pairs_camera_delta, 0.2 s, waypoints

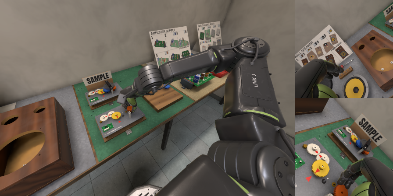R -82 45 496, -1 73 68, -77 -44 47, 24, tips 14 26 124, 24 64 125, 6 66 125, -10 43 56, -22 41 51. L -414 112 -5, 0 74 67, 55 56 -62, 96, tips 15 12 123, 21 -106 124, 4 -106 125, -13 -107 122, -28 -104 102. Base. Head -33 42. Camera 433, 0 -74 -67

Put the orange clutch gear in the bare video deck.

R: position x=+1 y=+6 z=+5 rotation rx=+0.0 ry=+0.3 rz=+0.0 grip=-14 thumb thumb_x=+2 thumb_y=+14 thumb_z=-4 index index_x=-1 index_y=-6 index_z=-2 middle middle_x=+0 middle_y=-8 middle_z=-3 ring ring_x=+0 ring_y=-1 ring_z=+0 little little_x=+1 little_y=-2 little_z=+2 | L: position x=+1 y=+0 z=+0 | base forward=+0 left=+0 turn_left=+0.0 | head pan=+0.2 tilt=+0.0
